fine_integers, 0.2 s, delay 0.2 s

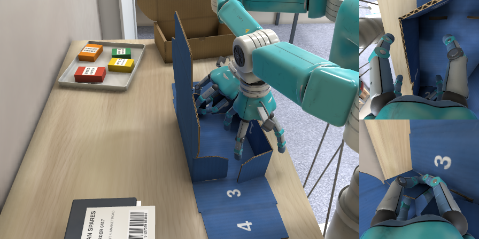R 479 -176 29, 71 -6 -70, -43 75 -50, 1, tips 0 -7 122, 7 0 122, 0 8 123, -8 0 121. L 396 -17 48, -11 -2 -99, 77 63 -10, 117, tips 0 64 126, 66 0 125, 0 -66 125, -67 0 125. Base. Camera 698 552 573, -18 -77 -61, -97 23 0
47908,-17571,2890,-8100,22520,-4191,67,0,-653,12195,699,0,12249,0,754,12309,-760,0,12100,39625,-1653,4770,-13105,-27502,1088,11665,0,6390,12581,6584,0,12493,0,-6615,12474,-6659,0,12455,0,0,0

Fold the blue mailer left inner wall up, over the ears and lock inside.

47670,-17576,1808,-8053,22253,-4493,0,0,1383,10662,-2348,0,9699,0,-2399,9659,1927,0,9959,41123,920,10565,-13526,-28516,1399,10345,0,5761,12274,5452,0,12308,0,-5426,12321,-5422,0,12301,0,0,-1
